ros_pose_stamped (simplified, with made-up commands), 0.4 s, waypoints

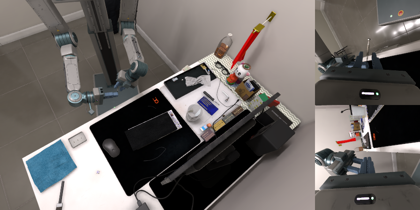R 430 33 877, -9 96 -28, 0 -28 -96, 1. L 388 56 880, -9 -60 -80, 23 77 -60, 26. Camera 952 102 1720, -43 16 -89, 23 97 6
right_pose: {position: {x: 0.4298, y: 0.0331, z: 0.8773}, orientation: {x: -0.798, y: -0.027, z: 0.039, w: 0.601}}
right_gripper: {position: 0.0006}
left_pose: {position: {x: 0.3882, y: 0.0564, z: 0.8804}, orientation: {x: -0.126, y: -0.940, z: 0.318, w: 0.006}}
left_gripper: {position: 0.0264}

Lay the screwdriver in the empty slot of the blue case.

right_gripper: {position: 0.0000}
left_pose: {position: {x: 0.3882, y: 0.0567, z: 0.8813}, orientation: {x: -0.126, y: -0.940, z: 0.318, w: 0.006}}
left_gripper: {position: 0.0157}
